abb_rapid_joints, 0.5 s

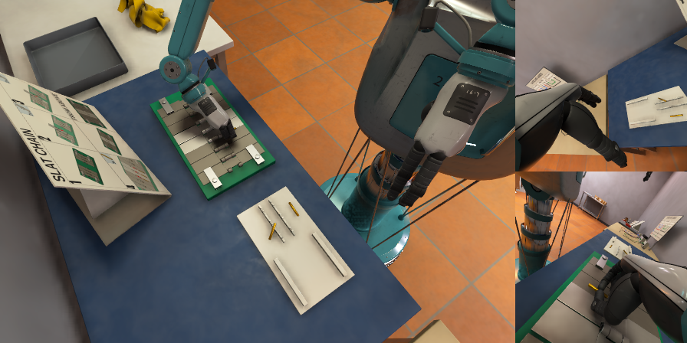R joints -18 89 -26 82 156 -58 -110, 252 -467 20, -14 21 -97, 46 88 13, 0, tips 18 37 106, 19 53 108, 7 45 63. L joints 101 -1 -76 117 67 -115 108, 341 -58 322, 0 0 -100, -100 0 0, 96, tips 15 12 123, 21 -106 124, 4 -106 125. Torso joints 373. Base. Camera 644 -133 702, -42 -26 -87, -50 87 -2
T_ROB_R: MoveAbsJ [-18.0,89.0,-26.1,82.0,155.6,-57.9,-110.2], vmax, fine, tool0;
T_ROB_R: g_MoveTo 0.0;
T_ROB_R: Set_thumb [17.6,37.2,106.1];
T_ROB_R: Set_index [18.9,52.6,108.0];
T_ROB_R: Set_middle [6.6,44.8,62.6];
T_ROB_L: MoveAbsJ [101.0,-0.7,-75.7,116.9,67.1,-115.1,108.5], vmax, fine, tool0;
T_ROB_L: g_MoveTo 96.0;
T_ROB_L: Set_thumb [15.2,12.0,123.1];
T_ROB_L: Set_index [21.2,-105.7,124.2];
T_ROB_L: Set_middle [4.1,-106.2,125.3];
Set_torso [373.4];
Set_base [0.0,0.0,0.0];

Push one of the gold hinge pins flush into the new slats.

T_ROB_R: MoveAbsJ [-17.8,87.5,-26.2,80.2,154.5,-58.5,-111.1], vmax, fine, tool0;
T_ROB_R: Set_thumb [17.9,42.3,103.8];
T_ROB_R: Set_index [20.3,47.9,105.2];
T_ROB_R: Set_middle [6.6,44.9,62.6];
T_ROB_L: MoveAbsJ [101.1,-0.8,-75.7,116.7,67.0,-115.1,108.4], vmax, fine, tool0;
